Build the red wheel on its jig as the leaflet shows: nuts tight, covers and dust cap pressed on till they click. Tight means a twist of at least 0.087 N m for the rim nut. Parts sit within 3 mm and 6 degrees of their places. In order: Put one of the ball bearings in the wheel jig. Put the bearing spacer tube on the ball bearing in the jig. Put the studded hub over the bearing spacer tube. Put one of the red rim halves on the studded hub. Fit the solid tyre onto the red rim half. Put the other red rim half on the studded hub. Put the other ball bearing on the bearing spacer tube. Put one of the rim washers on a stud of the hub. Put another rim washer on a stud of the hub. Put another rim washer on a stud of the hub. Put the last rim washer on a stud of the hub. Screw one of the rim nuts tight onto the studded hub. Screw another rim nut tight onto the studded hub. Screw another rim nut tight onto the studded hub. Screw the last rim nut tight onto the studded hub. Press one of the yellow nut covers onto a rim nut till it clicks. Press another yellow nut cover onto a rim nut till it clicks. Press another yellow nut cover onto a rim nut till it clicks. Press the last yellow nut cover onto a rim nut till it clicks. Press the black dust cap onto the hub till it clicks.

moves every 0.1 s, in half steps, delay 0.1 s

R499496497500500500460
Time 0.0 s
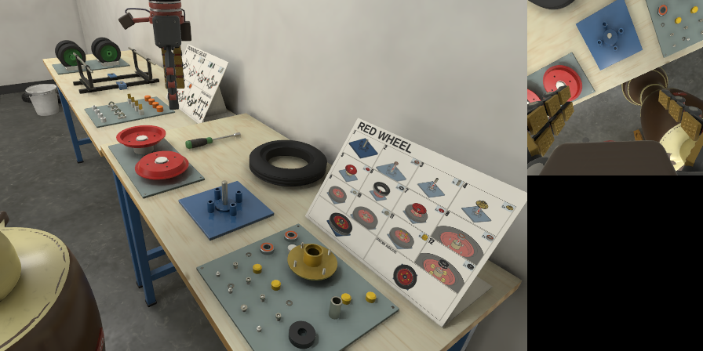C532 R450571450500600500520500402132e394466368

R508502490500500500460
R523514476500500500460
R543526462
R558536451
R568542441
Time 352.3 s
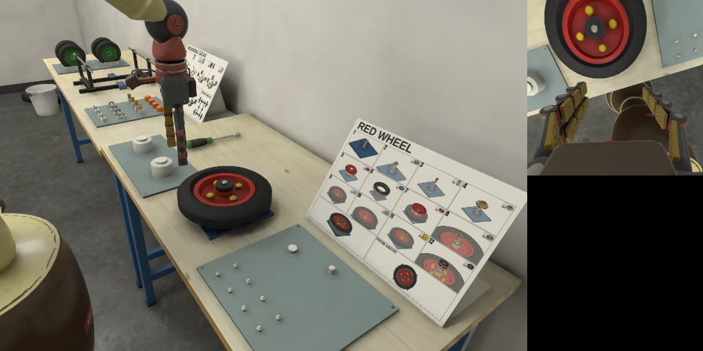C532 R453598439500600500533500405090e383474383

done
